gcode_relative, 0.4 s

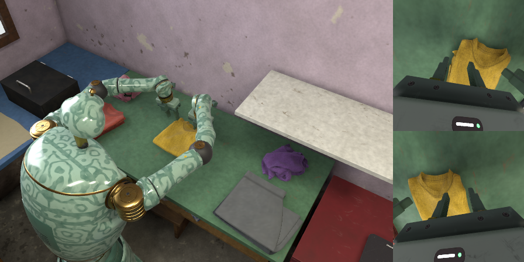R 679 -81 69, 13 15 -98, 14 -98 -13, 45. L 664 81 70, 15 -13 -98, 10 -98 14, 44. Base. Camera -245 -833 1296, 53 45 -72, 64 -77 0

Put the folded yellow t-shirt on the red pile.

T1 G91 G1 X-0.3 Y0.8 Z-34.0 A0.2 B-0.2 C0.0 S41.9
T2 G91 G1 X-0.1 Y-1.1 Z-34.0 A0.2 B-0.2 C0.0 S39.9
